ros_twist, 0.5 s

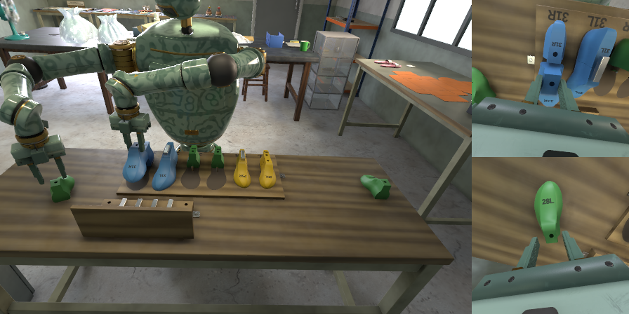R 525 -362 86, 0 0 -100, -54 84 0, 46. L 395 -151 115, 0 0 -100, 11 99 0, 32. Base. Camera 1116 157 590, -82 3 -57, 1 100 5

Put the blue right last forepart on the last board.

right_twist: {linear: {x: 0.000, y: 0.000, z: 0.000}, angular: {x: 0.00, y: 0.00, z: 0.00}}
right_gripper: {position: 0.046}
left_twist: {linear: {x: 0.000, y: 0.001, z: -0.013}, angular: {x: 0.00, y: 0.00, z: 0.00}}
left_gripper: {position: 0.021}
cmd_vel: {linear: {x: 0.000, y: 0.000}, angular: {z: 0.000}}
